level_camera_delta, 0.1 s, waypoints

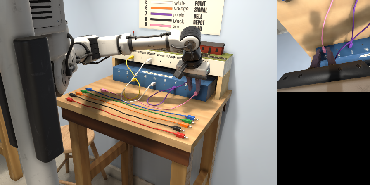R 221 341 871, 22 91 35, -85 0 53, 20. Base. Camera 407, 0 38 92, 100 -1 0

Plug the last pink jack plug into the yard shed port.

R443465477492472498500 B500500500
